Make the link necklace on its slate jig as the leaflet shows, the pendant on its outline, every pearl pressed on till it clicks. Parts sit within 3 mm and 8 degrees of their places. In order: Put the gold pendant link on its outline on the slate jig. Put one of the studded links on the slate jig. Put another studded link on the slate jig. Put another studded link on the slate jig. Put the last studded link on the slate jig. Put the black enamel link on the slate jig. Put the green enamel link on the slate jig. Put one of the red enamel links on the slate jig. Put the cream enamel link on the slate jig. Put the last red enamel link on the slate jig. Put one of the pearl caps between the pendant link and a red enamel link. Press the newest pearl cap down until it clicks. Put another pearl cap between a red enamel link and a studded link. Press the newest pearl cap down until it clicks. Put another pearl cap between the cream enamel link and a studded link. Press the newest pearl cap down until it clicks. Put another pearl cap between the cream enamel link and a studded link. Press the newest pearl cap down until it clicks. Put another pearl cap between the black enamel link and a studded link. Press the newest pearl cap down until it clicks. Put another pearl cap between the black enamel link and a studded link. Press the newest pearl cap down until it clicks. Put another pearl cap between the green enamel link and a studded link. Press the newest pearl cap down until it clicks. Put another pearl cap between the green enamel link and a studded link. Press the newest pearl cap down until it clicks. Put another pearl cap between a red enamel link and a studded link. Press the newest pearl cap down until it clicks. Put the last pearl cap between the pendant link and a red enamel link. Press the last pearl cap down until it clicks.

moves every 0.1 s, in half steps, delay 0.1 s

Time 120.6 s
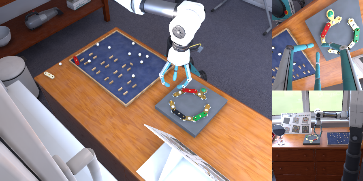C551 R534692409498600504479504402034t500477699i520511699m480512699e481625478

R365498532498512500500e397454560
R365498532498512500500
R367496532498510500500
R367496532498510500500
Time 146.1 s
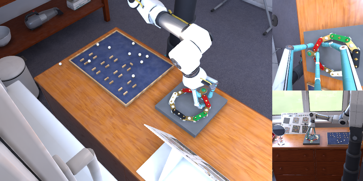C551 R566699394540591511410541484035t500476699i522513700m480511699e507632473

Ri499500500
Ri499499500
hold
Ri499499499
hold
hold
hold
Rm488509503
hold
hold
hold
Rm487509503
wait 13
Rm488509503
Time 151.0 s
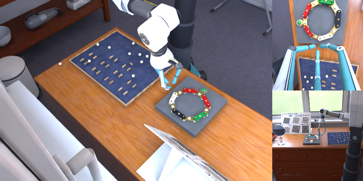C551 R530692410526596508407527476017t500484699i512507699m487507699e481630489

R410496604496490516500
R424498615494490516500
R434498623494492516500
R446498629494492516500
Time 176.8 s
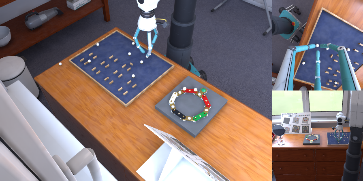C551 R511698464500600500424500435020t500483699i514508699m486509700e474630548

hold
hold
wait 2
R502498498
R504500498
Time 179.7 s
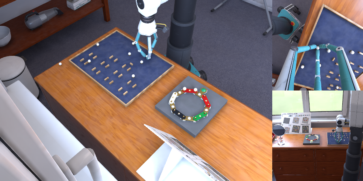C551 R511704464500600500424500435010t500489700i510506700m490506700e475630548

R500482502t500509497i488493495m512493495
R500464496t500506498i491494496m510494496e488496492
R492446476e484498472
R481438450e481504448
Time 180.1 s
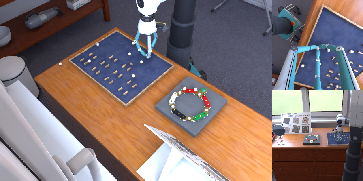C551 R511702464500600500424500435009t500490699i509506699m491505699e475630548

R471444420e483508422
R464458401e484510404
R464472387
R470482380
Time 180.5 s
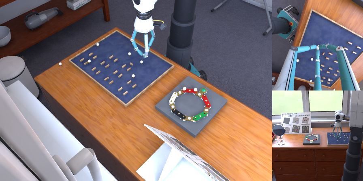C551 R506693453500600500424500435009t500489699i509506699m491505699e472631537

R486490376
R504494376
R530494381
R552496391
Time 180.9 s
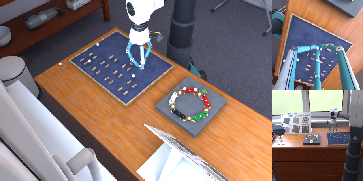C551 R503691432500600500424500435009t500489699i509506699m491505699e473633517

R576496405
R593496418
R605496432
R609496444e567504427
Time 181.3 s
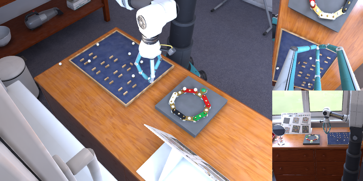C551 R514691414500600501424500435009t500489699i509506699m491505699e482634498

R605498454
R591502462
R568512475
R544518485
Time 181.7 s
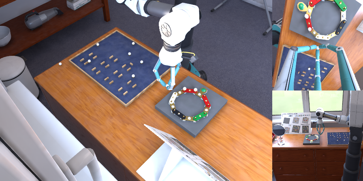C551 R531691405500600501424500435009t500489699i509506699m491505699e494635487

hold
R508506500
hold
hold
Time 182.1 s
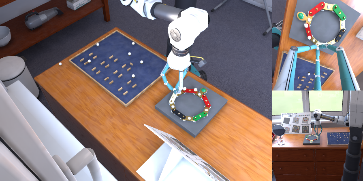C551 R537694403500600500424500435009t500489699i509506699m491505699e498636484

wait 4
R500496504
hold
R500496504
hold
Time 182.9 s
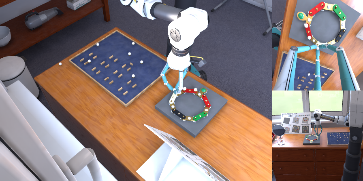C551 R537694403500600500424500435009t500489699i509506699m491505699e498636485

hold
R506504500
R512510500
R512512500
R508512500
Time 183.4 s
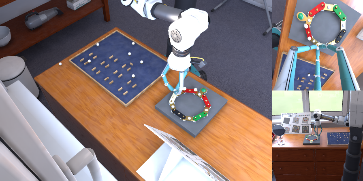C551 R538695403500600500424500435009t500489699i509506699m491505699e499636485

R502512502
R500512502t500505498i493496497m508497497
Rt500502499i498498499m503499499
R502502504t500499500i501500500m499500500
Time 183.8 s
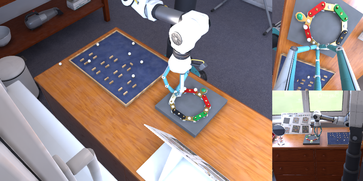C551 R538697402500600500424500435009t500489699i510506699m491505699e499636485

Rt500499500i501501500m499500500
Rt500498500i501501500m498501500
Rt500498500i502501500m498501500
Rt500497500i503502500m497502500
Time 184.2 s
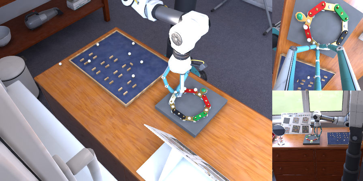C551 R538698403500600500424500435014t500487699i512507699m489506699e499636485

Ri502501500m497502500
Rt500498500
Ri501500500
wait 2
R500496502i499500500m501499500
R500488502t500504499i494497498m507496498
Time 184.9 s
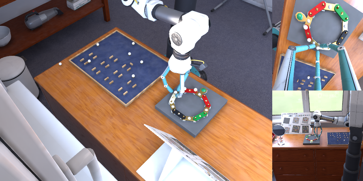C551 R538698403500600500424500435021t500484699i515508699m485508700e499636485

R500480502t500501500i499500500m501499500
R502478502t500503500i496498499m504498499
R502482502t500499501i502501501m497502501
hold
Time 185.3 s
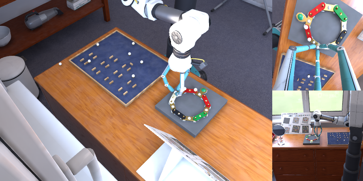C551 R538696403500600500424500435014t500486699i512507699m489506699e499636485

hold
Rt500499500
Rt500505500i496498500m504498500
hold
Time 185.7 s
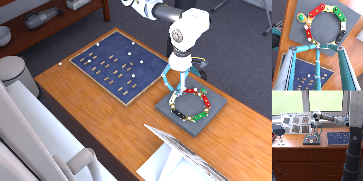C551 R538695403500600500424500435017t500485700i513507699m487508699e499636484

Rt500505500i496498500m504498500
Rt500505500i496498500m504497500
Rt500505500i496498500m504497500
Rt500505500i496498500m504497500
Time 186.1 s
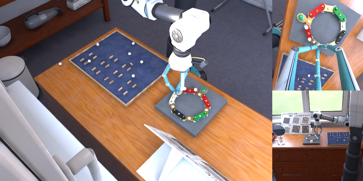C551 R538695403500600500424500435003t500493700i507504699m492504700e499636484

Rt500504500i496498500m505498500
Rt500502499i499499499m502499499
Rt500506498i494496498m507496497
R500500502
R500504502t500506498i494496498
R500510502
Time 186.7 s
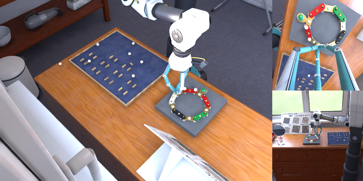C551 R538695402500600500424500435000t500496700i505504700m495503700e499636484

R502512504
R500516504t500508497i491494496m510494496
R500516502
hold
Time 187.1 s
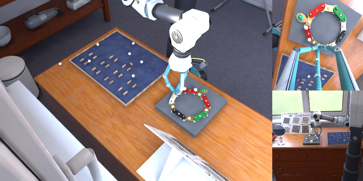C551 R538696402500600500424500435000t500496699i505504700m495504700e500636485

R500514502i491493496
hold
hold
R498494506
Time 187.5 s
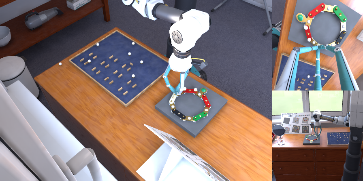C551 R538696402500600500424500435000t500496699i505504700m495504700e500636484

R490478510t500505499i493495497m507495497
R460470525t500496500i501499499m499499499
R427472541t500489500i508504500m492504500e437496539
R401480558t500488500i509505500m491505500e417494559
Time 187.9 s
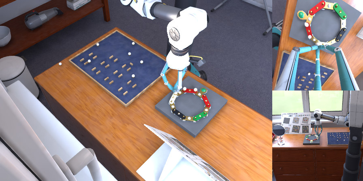C551 R536694403500600500424500435000t500495699i505504699m494503700e498636486

R391490568
R391494574
R395496580
R401496590i501500500
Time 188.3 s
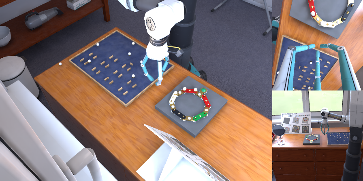C551 R519692414500600500424500435021t500483700i514508699m486508700e484635498

R410498598
R420498607
R430498615e446472619
R442498621
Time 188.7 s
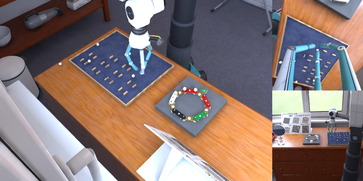C551 R503692429500600500424500435021t500483700i515508699m486508700e473633516

R452498625
R462498629
R470502629
R478512618
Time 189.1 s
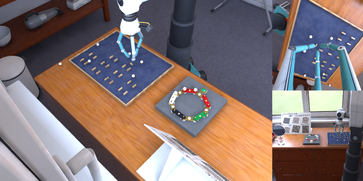C551 R493692450500600499424500435021t500483700i515508699m486508700e467627538

R484524600
R489534566
R495538536
R498528514
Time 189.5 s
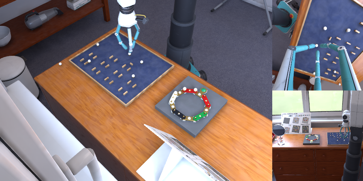C551 R490696469500600500424500435021t500483700i515508699m486508700e467621557

hold
hold
hold
hold
hold
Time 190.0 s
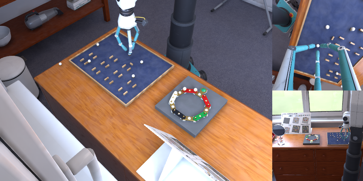C551 R489699470500600500424500435021t500483700i515508699m486508700e468621559

hold
R504500498
hold
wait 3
R502506500e494498496
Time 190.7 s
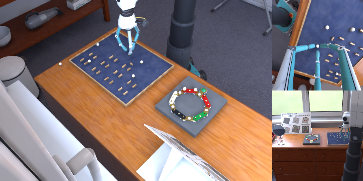C551 R490699470500600500424500435021t500483700i515508699m486508700e468621558

R502514500e496498496
R502520500
R502520500
R502516500
